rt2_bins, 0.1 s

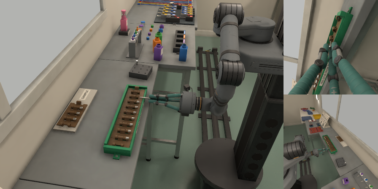R 497 239 31, 100 1 0, 1 -87 -49, 10. Base. Camera 380 1144 721, 14 -79 -59, -98 -18 0

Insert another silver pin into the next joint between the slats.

0 130 128 128 128 128 128 255 128 128 128
